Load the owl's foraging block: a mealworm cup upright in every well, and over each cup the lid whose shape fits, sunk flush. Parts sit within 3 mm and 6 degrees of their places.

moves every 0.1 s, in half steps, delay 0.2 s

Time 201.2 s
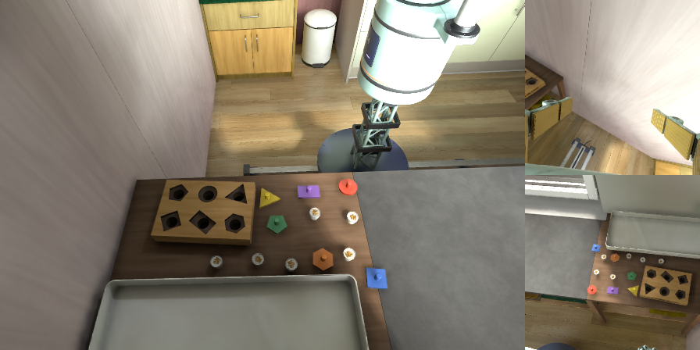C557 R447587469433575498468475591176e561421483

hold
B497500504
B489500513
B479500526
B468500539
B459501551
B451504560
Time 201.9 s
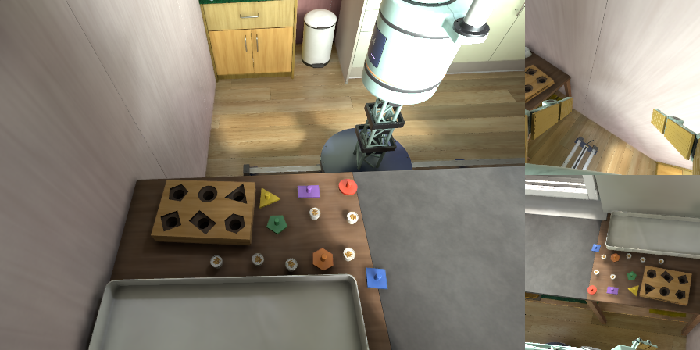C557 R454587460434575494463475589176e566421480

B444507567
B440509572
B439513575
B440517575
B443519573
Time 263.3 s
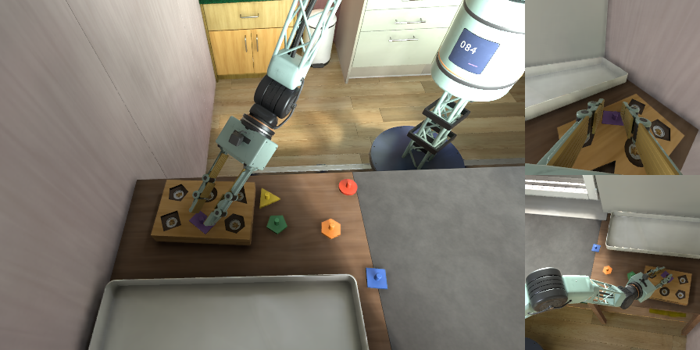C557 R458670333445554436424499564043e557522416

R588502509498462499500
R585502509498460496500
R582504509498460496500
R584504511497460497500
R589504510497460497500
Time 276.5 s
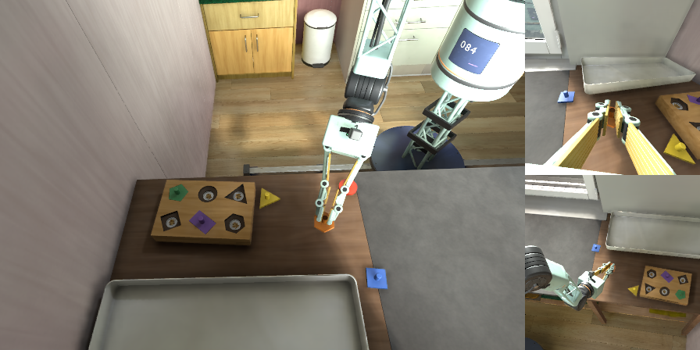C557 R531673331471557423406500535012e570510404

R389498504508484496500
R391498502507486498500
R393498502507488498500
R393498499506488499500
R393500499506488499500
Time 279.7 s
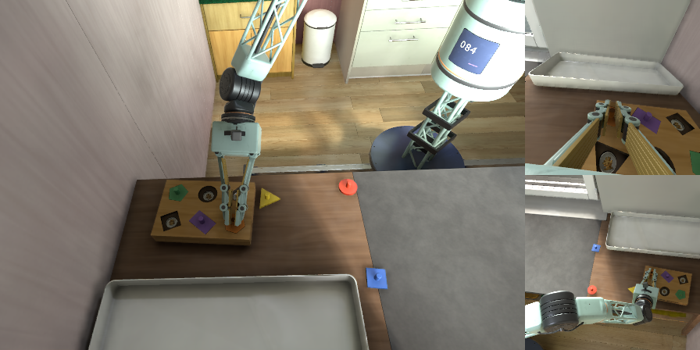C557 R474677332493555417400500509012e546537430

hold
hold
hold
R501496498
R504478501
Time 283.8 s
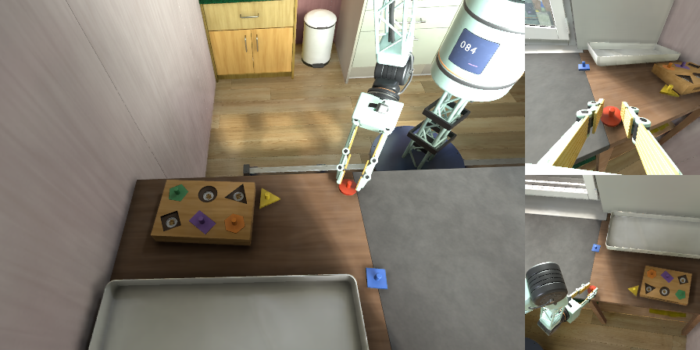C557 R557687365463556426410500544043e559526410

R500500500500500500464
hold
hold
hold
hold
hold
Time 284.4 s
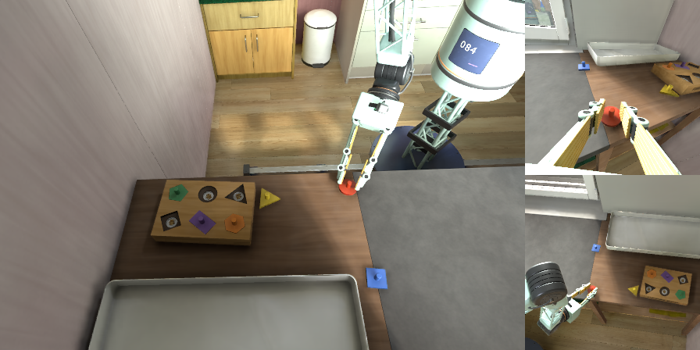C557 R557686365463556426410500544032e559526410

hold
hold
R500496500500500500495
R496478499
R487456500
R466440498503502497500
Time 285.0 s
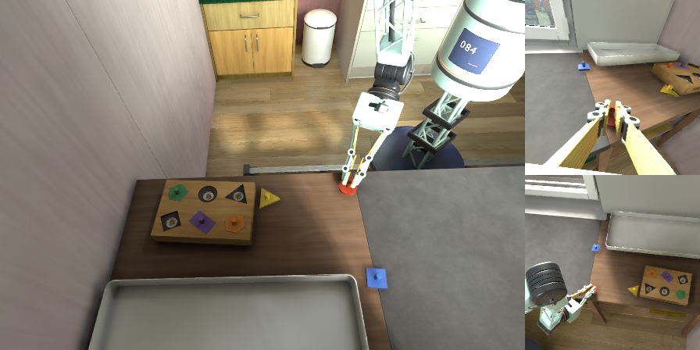C557 R557686365463556426410500544012e559526410

R440436495
R415450491505502497500
R399466491505504497500
R392482491507506498500
R389490491506506499500
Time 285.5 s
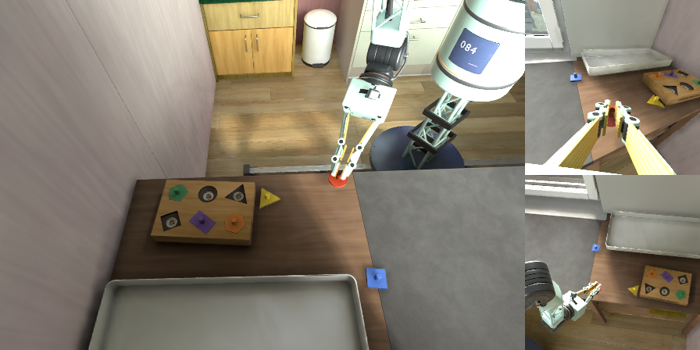C557 R544672364463558427411501545012e563506418

R391496489506508499500
R391498489506508499500
R391498489506508499500
R389498491507508498500
R391500489507508498500
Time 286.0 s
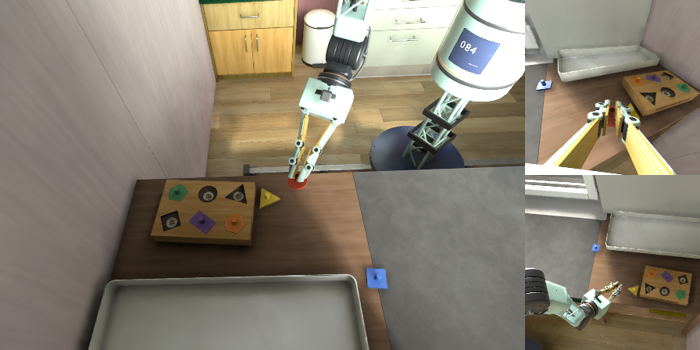C557 R514670360462562431413501549012e562501426

R391498489506510499500
R391498489506508499500
R392500488506508499500
R391500489504508501500
R394502489503508503500
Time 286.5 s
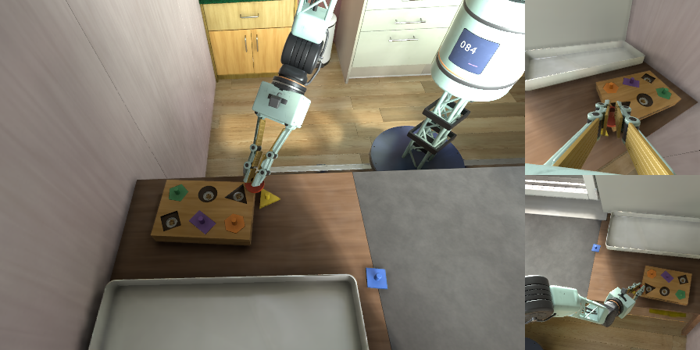C557 R484670358462567436415502553012e558504430

R406506489503506503500
R423510490
R448512492500504503500
R470512496
R488508496
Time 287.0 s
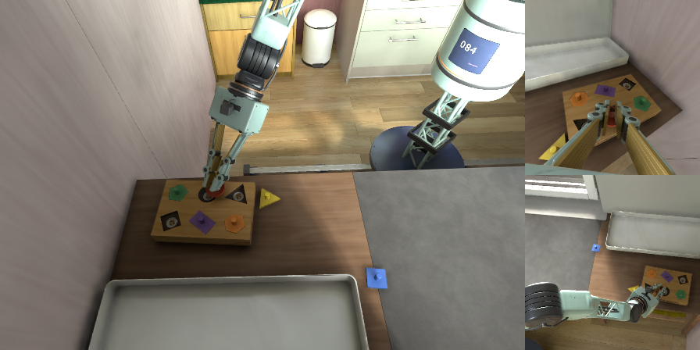C557 R458671355460570441417501556012e553514431

R498506496
hold
hold
hold
hold
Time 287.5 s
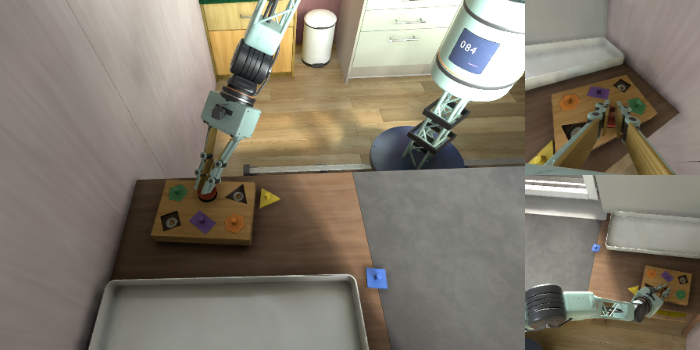C557 R453672354459569441418500557012e552518431

hold
R500508500
R500514500
R500512497500502500500
R498504496
R497500495
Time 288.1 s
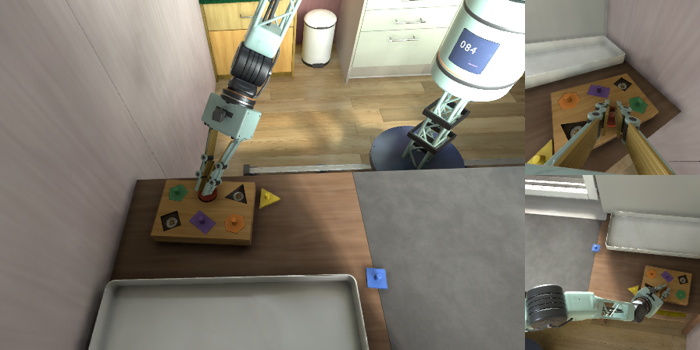C557 R453675354459570441418500557012e551519431

R497502495499500502500
R500506500492500507500
R503510503484500510500
R505514507483498512500
R505514507483498512500
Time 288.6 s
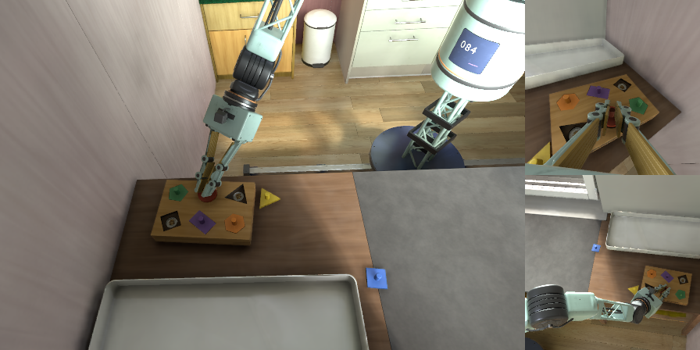C557 R453675354456566439419500558012e551521430

R503508505488500508500
hold
hold
hold
R502502501500500500531
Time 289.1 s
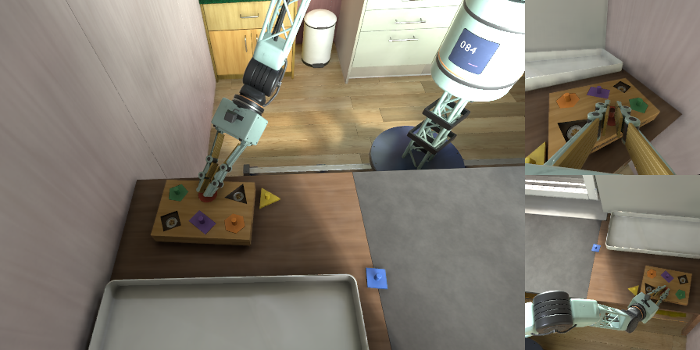C557 R454677355452556432418500558012e547527433

hold
hold
R500500500
hold
hold
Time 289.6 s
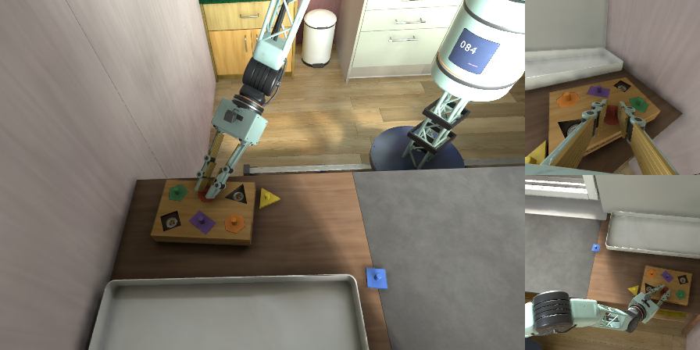C557 R454678355452556433418500558035e547526433

R500488500
R503464500500498500500
R520450491500494500500
R544452477498490499500
R571470462498486499500
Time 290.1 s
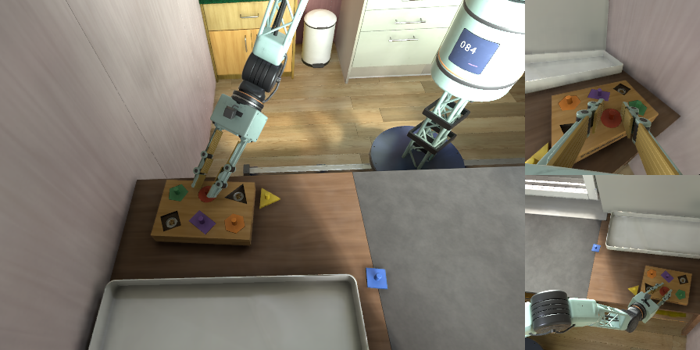C557 R455672355453556432418500557044e548524433

R588486455500482500500
R597498449500478500500
R601502448498476499500
R603502449497476497500
R601502448498474499500
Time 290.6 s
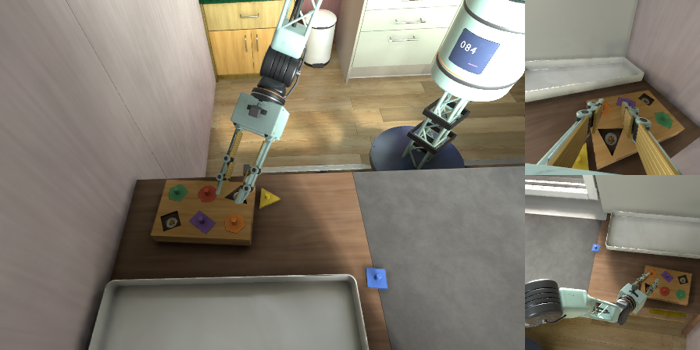C557 R476667344463556426410499545044e554514429

R601502448498472499500
R601502448497472497500
R601502448497470497500
R601502448498470499500
R601500448498470499500
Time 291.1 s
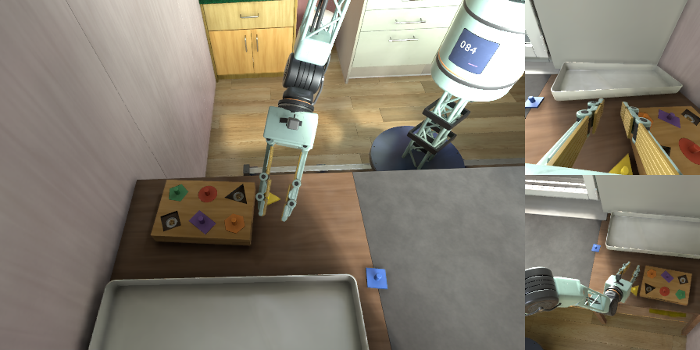C557 R503667331479555419403500524044e559511421

R601500448497472497500
R601502448497472497500
R601502448498472499500
R600500449498472499500
R600500449500474497500
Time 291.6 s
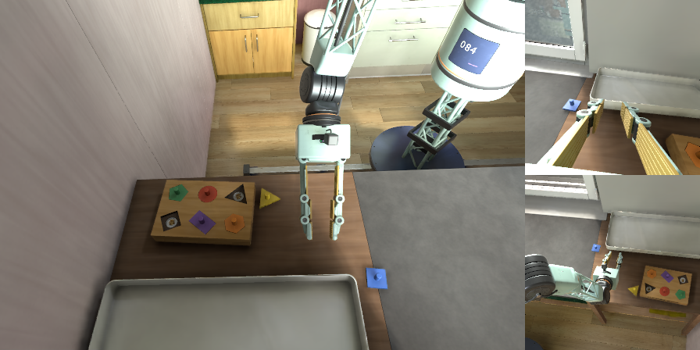C557 R531667317499554416400499500044e565510411

R598504448500476497500
R598506448498478499500
R579524459497482497500
R548548475497484497500
R522558489498488499500
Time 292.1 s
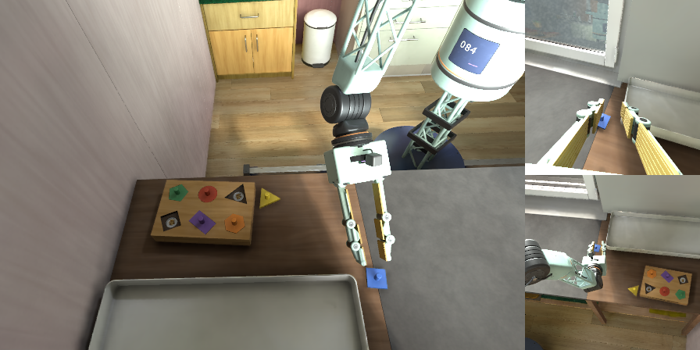C557 R557668303516554418402499480044e574511399

R507546498498492499500
R502524501
R497510500
hold
hold
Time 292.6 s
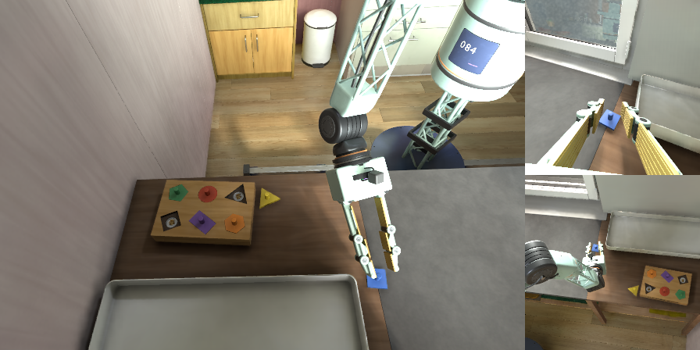C557 R561679301523553418404500473044e572522394

R500502500
hold
hold
hold
R503520493
R506540487
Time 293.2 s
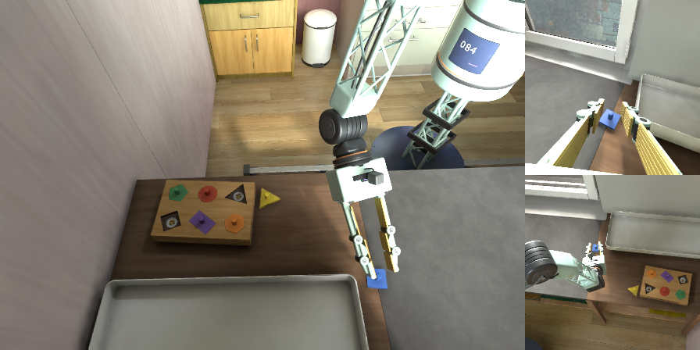C557 R561679301523553418404500473044e572522394

R504540485
R501522493
R501510498
hold
hold
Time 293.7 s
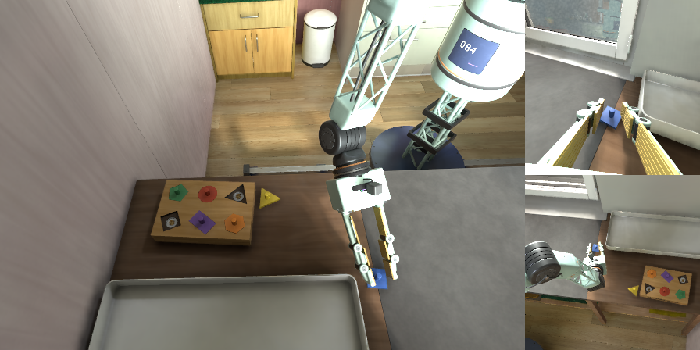C557 R562686298523553419404500473044e571529391

hold
R500500500500500500464
hold
hold
hold
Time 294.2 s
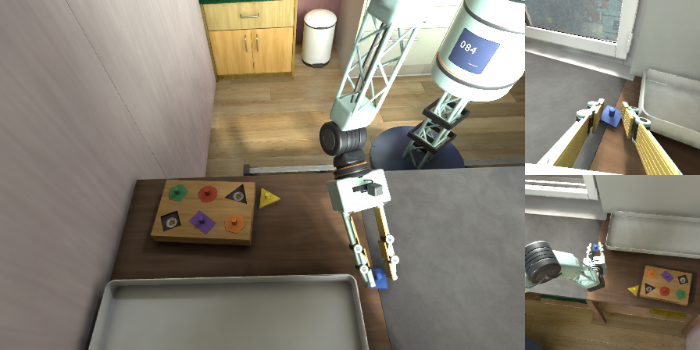C557 R563687298523553418404500473044e571530391

hold
hold
R499496502
R497476500500502500495
R493454502502504501500
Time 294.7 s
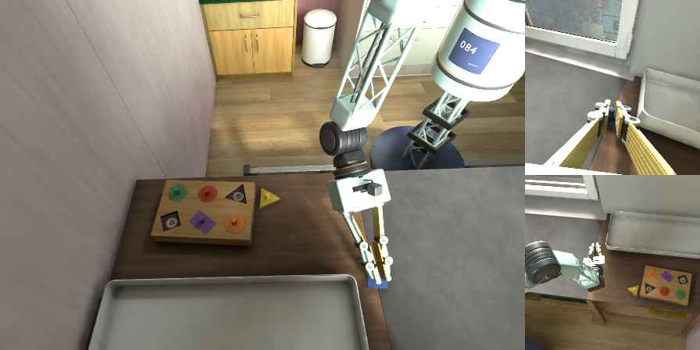C557 R563687298523553418404500473012e571530391

R477432507503508500500
R454422512503512500500
R431434522503514500500
R412452524503518500500
R399472527503522500500
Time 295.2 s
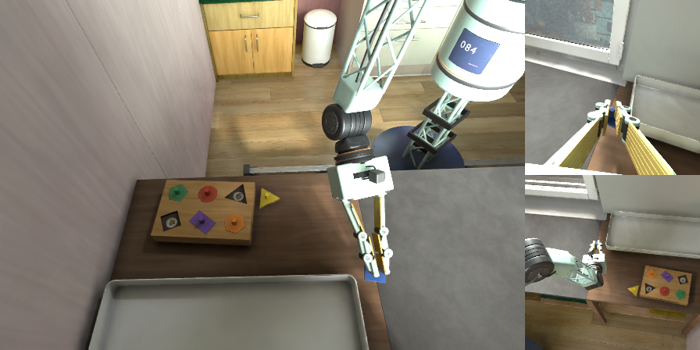C557 R557673300517554418402500479012e574516395

R394486530504524501500
R393494532505528504500
R389498529505530504500
R392500529505530504500
R391502530506532502500
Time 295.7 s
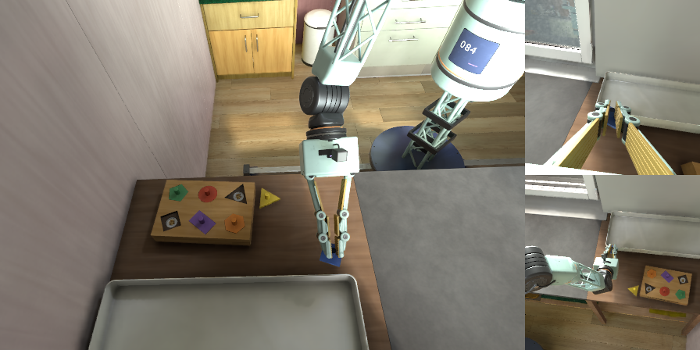C557 R530665307502557418400501498012e569510405

R391500530506532502500
R392500529506532505500
R389500529506532505500
R389500529506534502500
R391498528506534502500
